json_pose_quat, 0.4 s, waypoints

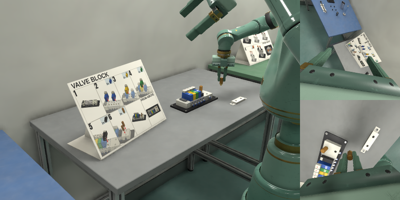R 330 -339 121, -1 1 -100, -98 -19 1, 16. L 362 423 511, 72 2 -70, 36 -87 34, 110. Base. Camera 199 1201 624, 30 -87 -38, -95 -32 0
{"right": {"position": [0.330, -0.339, 0.121], "rotation": [0.001, -0.772, 0.636, 0.005], "gripper": 0.016}, "left": {"position": [0.362, 0.423, 0.511], "rotation": [0.092, 0.889, 0.239, 0.379], "gripper": 0.110}, "base": [0.000, 0.000, 0.000]}

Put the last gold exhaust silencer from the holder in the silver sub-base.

{"right": {"position": [0.394, -0.319, 0.095], "rotation": [0.004, -0.842, 0.540, 0.001], "gripper": 0.000}, "left": {"position": [0.360, 0.423, 0.510], "rotation": [0.092, 0.889, 0.239, 0.380]}, "base": [0.000, 0.000, -0.001]}
